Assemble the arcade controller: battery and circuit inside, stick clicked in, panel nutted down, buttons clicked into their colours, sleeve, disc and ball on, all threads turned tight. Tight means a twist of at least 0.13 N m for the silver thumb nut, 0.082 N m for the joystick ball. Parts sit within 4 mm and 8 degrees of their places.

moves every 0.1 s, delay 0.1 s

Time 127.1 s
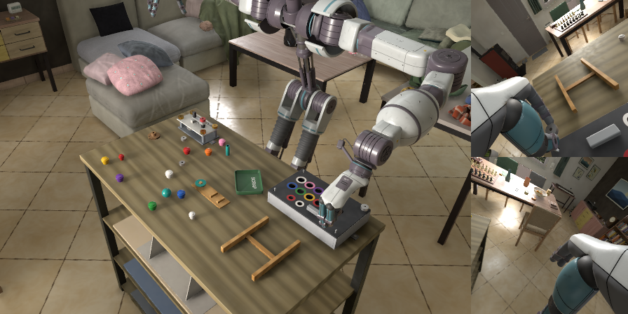C537 R424636715500600500403500477119t521486652i530630654m506630655e467630825 L572715454500600500574500567008t522464653i525425655m509445579e672636547

L509514500
L502508500
L500503500
hold
L500500500
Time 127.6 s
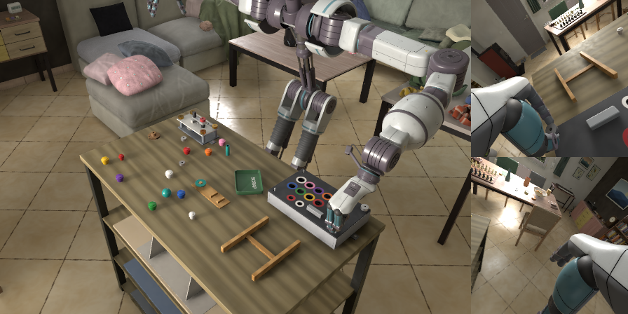C537 R424636715500600500403500477119t521486652i530630654m506630655e467630825 L574719454499600500574500567008t522463653i525425655m509445579e673636548

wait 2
L500500500
L500500501
L501502501
L501504501
L500506500
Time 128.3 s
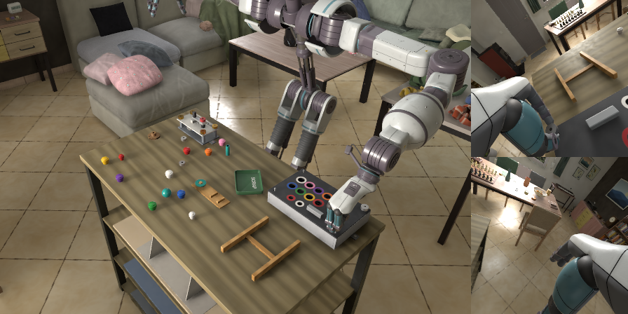C537 R424636715500600500403500477119t521486652i530630654m506630655e467630825 L574719454500600500574500567008t522463653i525425655m509445579e673636548

L499506500
L500506500
L500506500
hold
L500500500
